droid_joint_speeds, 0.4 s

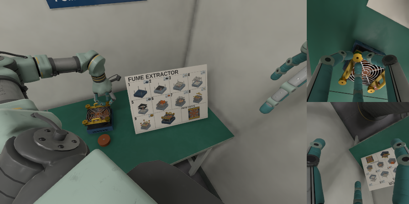R joints 117 20 -85 92 -110 129 120, 448 -56 433, 0 0 -100, 0 100 0, 142, tips 0 -82 147, 71 41 147, -71 41 147. L joints 42 90 -57 100 -119 89 -89, 343 563 109, 0 0 -100, 27 -96 0, 22, tips 0 18 146, 16 -11 146, -17 -9 146. Torso joints 390. Base. Head 38 46. Camera 89 52 645, 54 43 -72, 62 -79 0

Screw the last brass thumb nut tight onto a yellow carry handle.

[0.00, 0.00, 0.00, 0.00, 0.00, 0.00, 0.00, 0.00, 0.000, 0.000, 0.000, 0.000, 0.000, 0.000, 0.000, 0.000, 0.000, -0.06, 0.01, 0.06, 0.01, -0.01, -0.02, 2.20, 0.83, 0.000, 0.004, 0.003, 0.000, 0.000, 0.000, -0.001, -0.003, 0.000, 0.000, 0.000, 0.000, 0.000, 0.00, 0.00]
